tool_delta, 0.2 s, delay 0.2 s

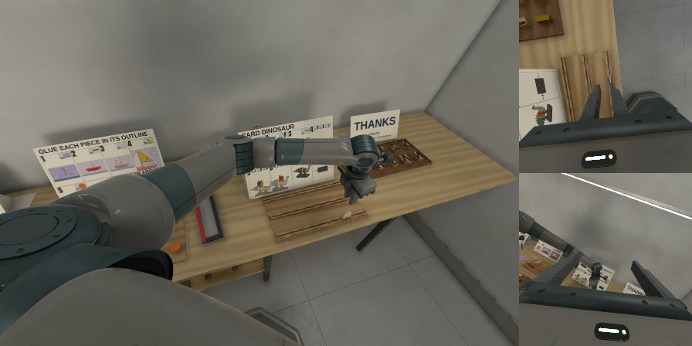R 475 130 60, -53 7 84, 82 -21 54, 128. L 331 628 415, 23 97 7, 30 0 -95, 22. Base. Head 27 49. Camera 776, 0 76 65, 100 0 0

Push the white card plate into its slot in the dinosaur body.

R500500500500500500500 L508517533499501502500 B500500500
